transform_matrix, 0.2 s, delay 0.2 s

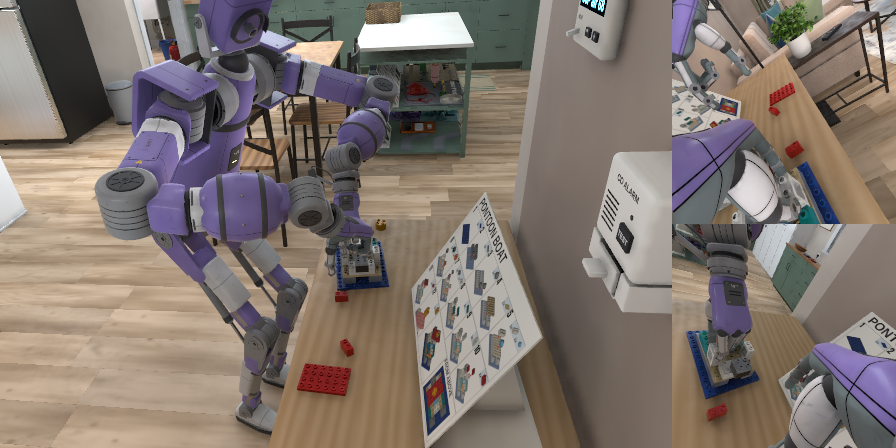R 456 -231 166, -7 4 -100, 50 87 0, 51, tips 15 2 124, 15 91 125, 6 44 74, -10 40 66. L 376 -77 80, 0 1 -100, -41 91 1, 14, tips 15 -27 124, 15 -68 125, 7 -45 63, -10 -43 56. Base. Camera 789 -979 761, -37 77 -52, 92 39 -7
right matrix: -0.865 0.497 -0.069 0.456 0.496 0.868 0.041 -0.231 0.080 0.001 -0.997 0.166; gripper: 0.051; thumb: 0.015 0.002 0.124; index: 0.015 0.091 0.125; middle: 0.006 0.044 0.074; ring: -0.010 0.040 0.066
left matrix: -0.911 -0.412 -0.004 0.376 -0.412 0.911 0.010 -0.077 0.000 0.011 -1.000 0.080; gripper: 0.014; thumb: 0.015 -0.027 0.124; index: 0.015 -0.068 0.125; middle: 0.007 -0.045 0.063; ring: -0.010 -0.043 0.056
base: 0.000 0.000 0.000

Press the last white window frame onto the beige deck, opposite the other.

right matrix: -0.865 0.497 -0.069 0.456 0.495 0.868 0.041 -0.231 0.080 0.001 -0.997 0.166
left matrix: -0.911 -0.412 -0.004 0.376 -0.412 0.911 0.010 -0.077 0.000 0.011 -1.000 0.074; gripper: 0.000; thumb: 0.016 -0.044 0.120; index: 0.017 -0.051 0.120
